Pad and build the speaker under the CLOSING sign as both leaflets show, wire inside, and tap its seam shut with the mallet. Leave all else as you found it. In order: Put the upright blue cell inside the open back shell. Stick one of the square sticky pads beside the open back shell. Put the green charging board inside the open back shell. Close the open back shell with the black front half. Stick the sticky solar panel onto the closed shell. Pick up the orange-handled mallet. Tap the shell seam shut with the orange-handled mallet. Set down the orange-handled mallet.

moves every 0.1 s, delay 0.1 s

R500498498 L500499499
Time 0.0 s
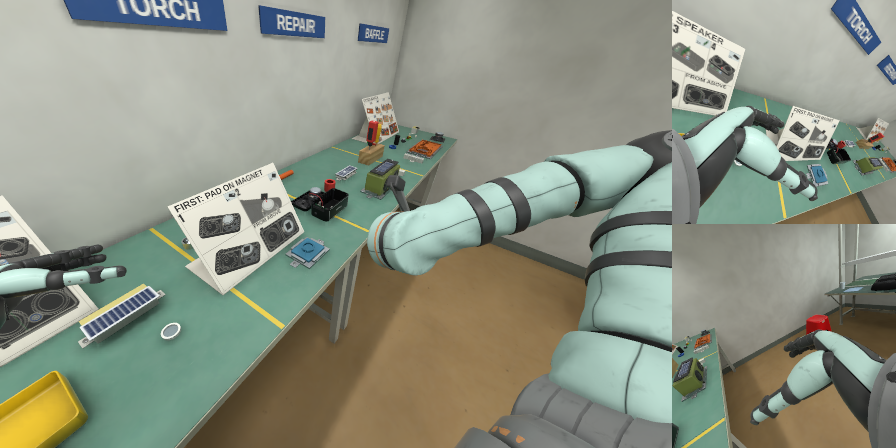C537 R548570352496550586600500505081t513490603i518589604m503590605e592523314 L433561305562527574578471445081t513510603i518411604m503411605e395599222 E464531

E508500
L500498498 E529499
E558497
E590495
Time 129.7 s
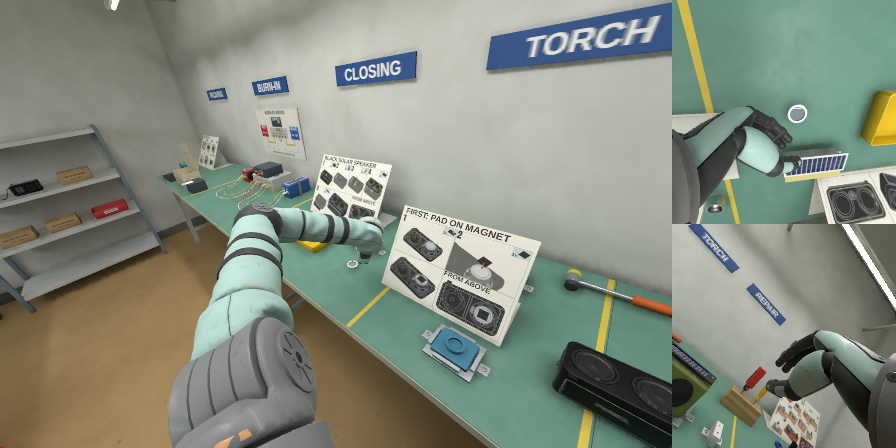C530 R631584169559557557541418540021t513523604i517556605m504557605e536563098 L506625423496528596499404528021t512477604i517444605m503444605e454557355 E564527

L510514508500505500500
L511515508500505500500
L511514508500505500500
L510512507501504500500
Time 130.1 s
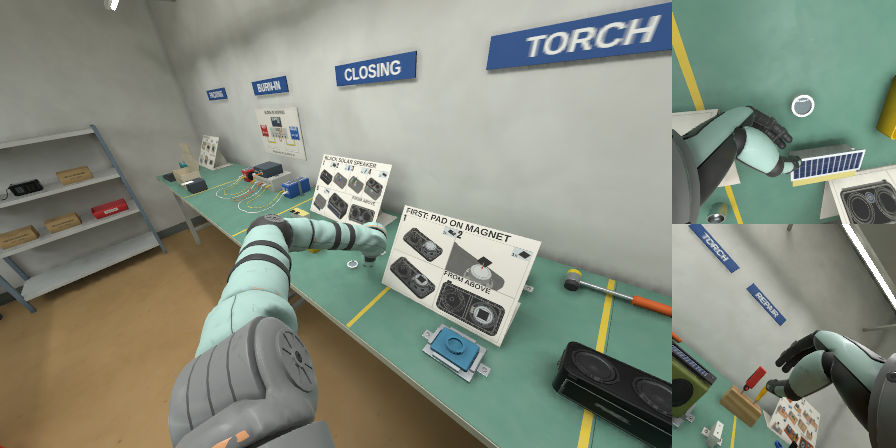C530 R631584169559557557541418540021t513523604i517556605m504557605e536563098 L511631427502528596501404528021t512477604i517444605m503444605e458564356 E564527

L508510505501503500500
L505507503500503500500
L502503502
L500500501
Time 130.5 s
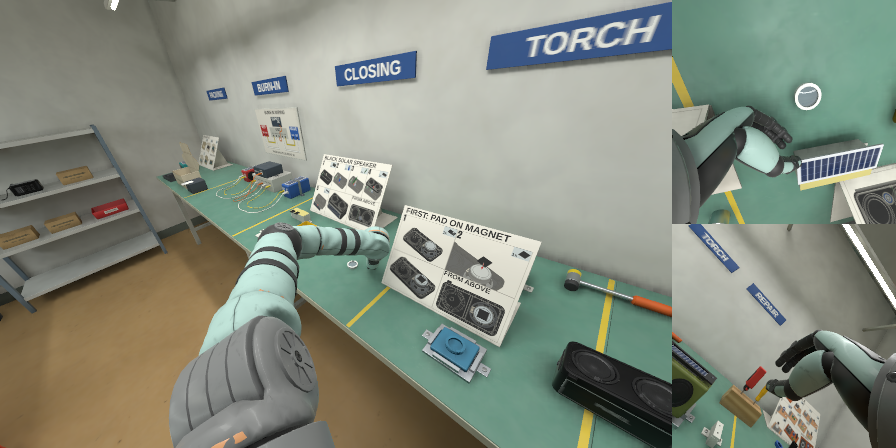C530 R631584169559557557541418540021t513523604i517556605m504557605e535563098 L514636429507528596502404528021t512477604i517444605m503444605e462569356 E564527

hold
hold
L500498503
L501498508
L501498512
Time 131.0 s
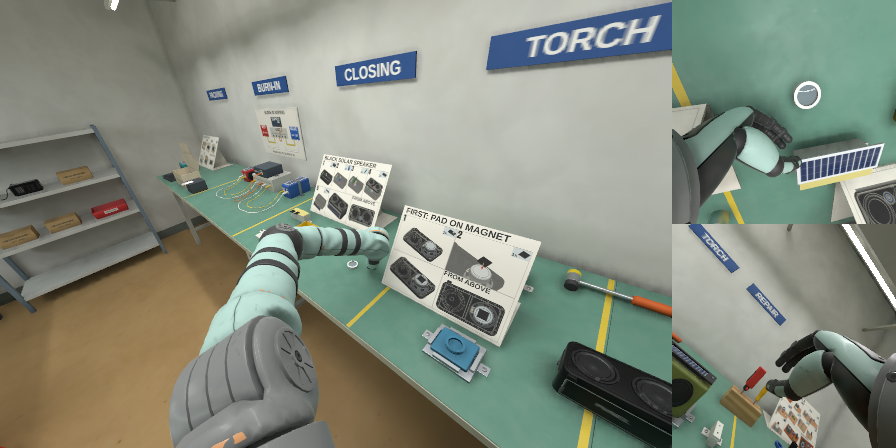C530 R631584169559557557541418540021t513523604i517556605m504557605e535563098 L515636430507528596502404528021t512477604i517444605m503444605e463570356 E564527

L501498513t500497500i500501500m500502500
L502498513t500495500i500504500m500505500
L501498511
L501498506t500496500i500504500m500505500
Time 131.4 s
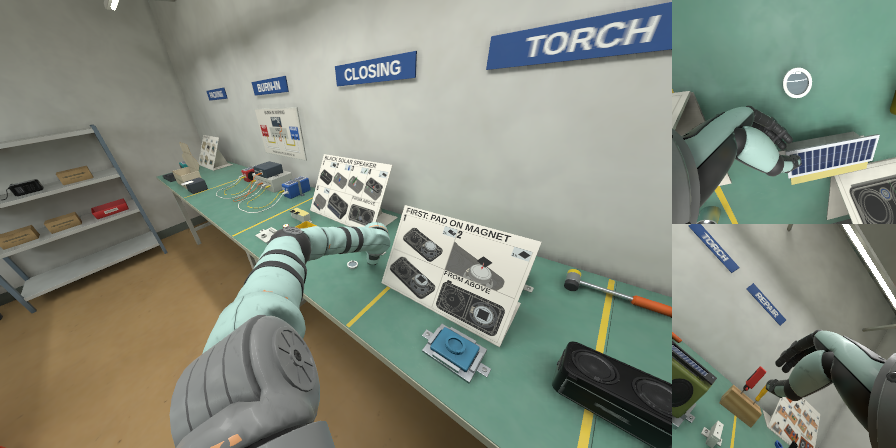C530 R631584169559557557541418540021t513523604i517556605m504557605e535563098 L516636436507528596503404528017t512475604i517445605m503446605e467573356 E564527

Lt500496500i500504500m500505500
Lt500496500i500504500m500505500
Lt500496500i500504500m500505500
Lt500496500i500504500m500505500
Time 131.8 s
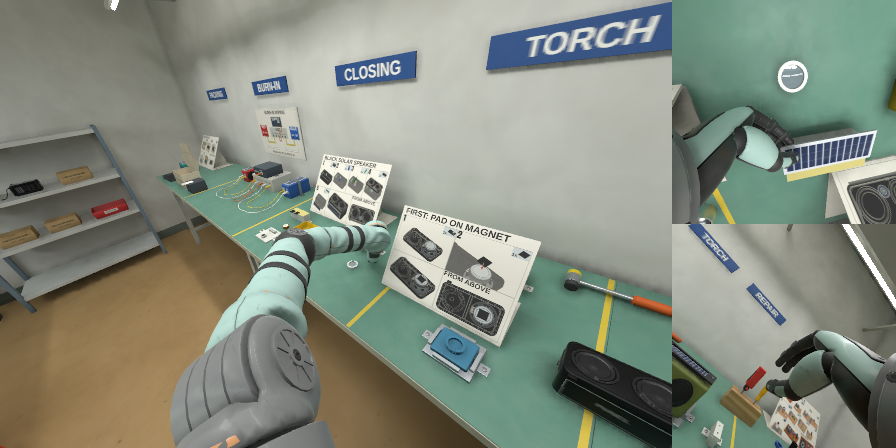C530 R631584169559557557541418540021t513523604i517556605m504557605e535563098 L516636438507528596502404528007t513470604i517450605m503452605e469573356 E564527

Lt500496500i500504500m500505500
Lt500500499i500505500
Lt500499499m500502499
Lt501492497i500503498m500503498
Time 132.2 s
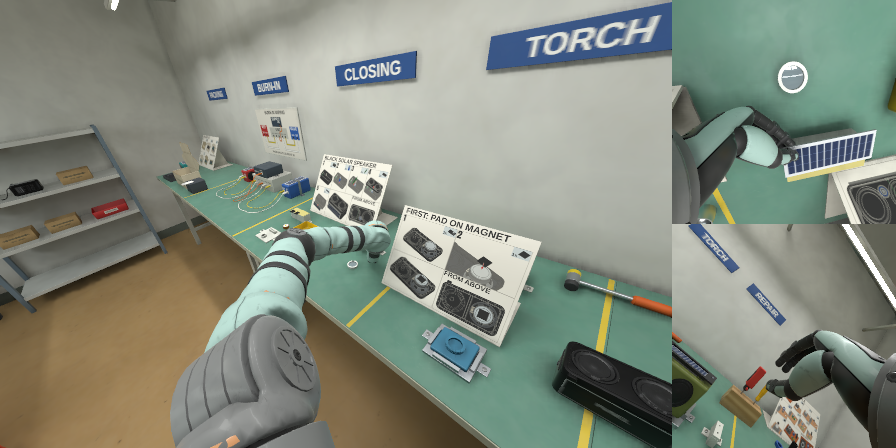C530 R631584169559557557541418540021t513523604i517556605m504557605e535563098 L516636438507528596502404528002t513469605i517454606m503455606e469573356 E564527

Lt501485495i500505497m500504497
Lt502484494i500506496m500505497
Lt501487496i500506497
Lt501489497i499506498m501505498
